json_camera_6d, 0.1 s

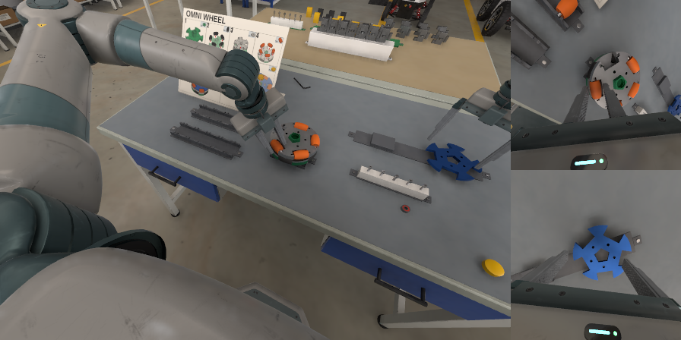R 600 -62 630, 0 60 80, 56 66 -50, 128. L 60 -75 618, 36 40 84, 81 -58 -7, 35. Base. Camera 524, 0 -60 -80
{"right": {"position": [0.600, -0.062, 0.630], "rotation": [0.826, -0.452, 0.337, 0.564, 0.658, -0.499], "gripper": 0.128}, "left": {"position": [0.060, -0.075, 0.618], "rotation": [-0.459, -0.707, 0.537, 0.810, -0.582, -0.073], "gripper": 0.035}, "base": [0.000, 0.000, 0.000]}

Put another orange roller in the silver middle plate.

{"right": {"position": [0.600, -0.062, 0.630], "rotation": [0.826, -0.452, 0.337, 0.564, 0.658, -0.499], "gripper": 0.128}, "left": {"position": [0.060, -0.076, 0.617], "rotation": [-0.459, -0.707, 0.538, 0.810, -0.582, -0.073], "gripper": 0.040}, "base": [0.000, 0.000, 0.000]}
